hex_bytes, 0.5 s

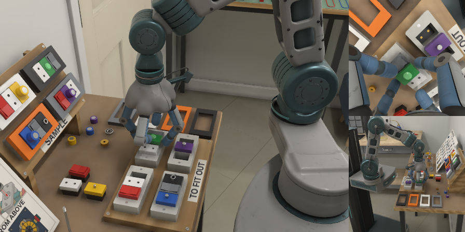R -50 543 674, 0 100 0, -23 0 -97, 48, tips 0 -33 129, 33 0 158, 0 34 127, -32 0 158. Base. Camera 1453, 0 58 81, 100 0 0

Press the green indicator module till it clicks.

6978016D7800800800B3C800800800800800800800800800800800800800800800
